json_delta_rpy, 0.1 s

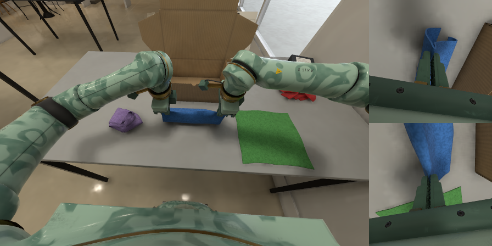R 485 -120 96, 20 0 -98, 98 -2 20, 3. L 484 89 94, 19 -1 -98, 98 -2 19, 4. Base. Head 3 56. Camera 174 3 474, 56 3 -83, 5 -100 0

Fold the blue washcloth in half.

{"right": {"position": {"x": -6.6, "y": -0.2, "z": -6.3}, "rotation": {"roll": 0.3, "pitch": -1.8, "yaw": -0.1}, "grip": 0.00}, "left": {"position": {"x": -6.6, "y": -0.2, "z": -5.7}, "rotation": {"roll": 0.0, "pitch": -1.3, "yaw": -0.1}}}
